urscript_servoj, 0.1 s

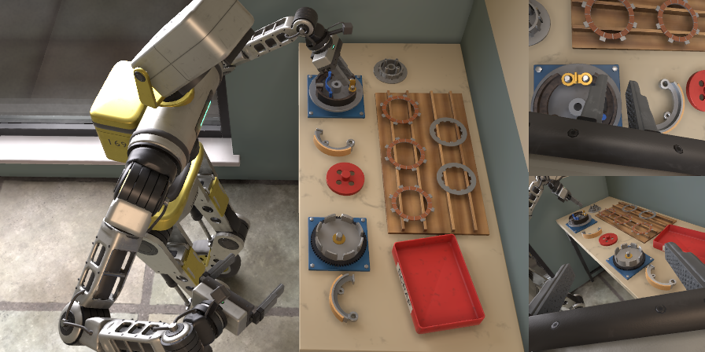R joints -25 49 53 120 -49 85 -57, 304 -312 311, 37 89 -28, 93 -36 7, 110. L joints -15 32 37 128 -129 89 -4, 368 417 139, 61 -6 -79, -1 -100 6, 24. Torso joints 456. Base. Camera 483 -820 1435, -16 54 -82, 97 25 -2
servoj([-0.4326, 0.8614, 0.9167, 2.0943, -0.8584, 1.4775, -0.9969]) # right
rq_move(0) # right
servoj([-0.2559, 0.5568, 0.6505, 2.2266, -2.2566, 1.5514, -0.0615]) # left
rq_move(199) # left
set_torso([0.456])
set_base([0.000, 0.000, 0.0000])

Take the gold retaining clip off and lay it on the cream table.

servoj([-0.2163, 0.5985, 0.5956, 2.1410, -2.3708, 1.5681, 0.0324]) # left
set_base([0.000, 0.000, -0.0004])
